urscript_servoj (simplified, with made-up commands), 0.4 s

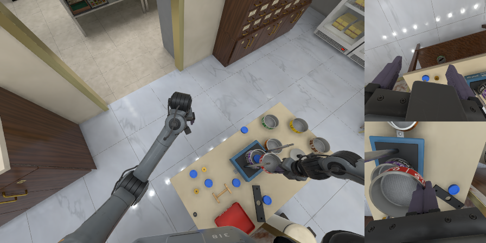R joints 42 100 -93 120 -41 -16 -28, 188 -500 172, 0 -1 -100, -76 -65 0, 5. L joints 23 -8 -40 90 21 -115 20, 463 -28 261, 0 0 -100, 0 -100 0, 94. Torso joints 547. Base. Camera 216 -6 915, 36 -4 -93, -11 -99 0
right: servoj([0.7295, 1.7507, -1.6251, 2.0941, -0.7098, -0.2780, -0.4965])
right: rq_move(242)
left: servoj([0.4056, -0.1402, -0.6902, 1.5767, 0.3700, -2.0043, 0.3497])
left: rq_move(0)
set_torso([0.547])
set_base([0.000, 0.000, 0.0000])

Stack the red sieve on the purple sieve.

right: servoj([0.7417, 1.6309, -1.5993, 2.0697, -0.7668, -0.3259, -0.1879])
right: rq_move(255)
set_base([0.000, 0.000, -0.0001])
